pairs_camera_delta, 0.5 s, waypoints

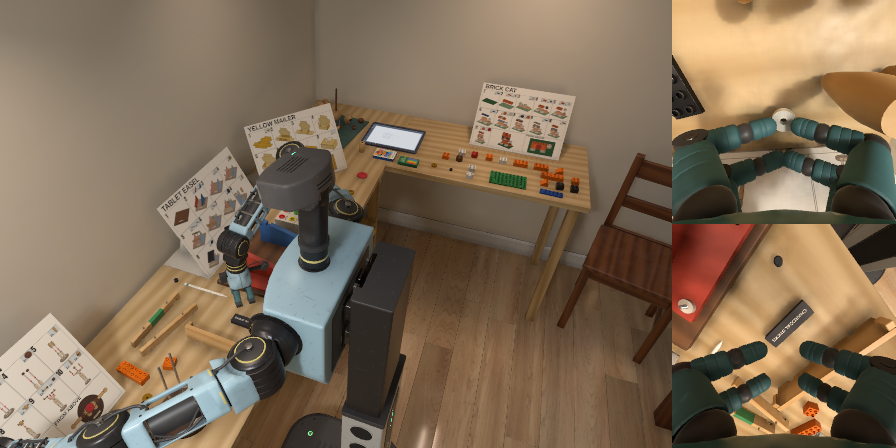R -282 226 1451, -1 77 63, 38 59 -71, 27, tips 19 -22 109, 19 21 109, -19 21 109, -19 -21 109. L -663 637 1091, -1 77 63, -46 56 -69, 11, tips 19 13 108, 19 -14 108, -19 -5 108, -19 5 108. Base. Camera 1212, 1 -77 -64

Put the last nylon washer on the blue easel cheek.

R: position x=-11 y=+68 z=-66 grip=+1 thumb thumb_x=+0 thumb_y=+0 thumb_z=+0 index index_x=+0 index_y=+0 index_z=+0 middle middle_x=+0 middle_y=+0 middle_z=+0 ring ring_x=+0 ring_y=+0 ring_z=+0 | L: position x=+17 y=-67 z=-64 grip=-11 thumb thumb_x=+0 thumb_y=-5 thumb_z=-4 index index_x=+0 index_y=+8 index_z=-6 middle middle_x=+0 middle_y=+7 middle_z=-6 ring ring_x=+0 ring_y=-7 ring_z=-6 | base forward=+0 left=+0 turn_left=+0.0
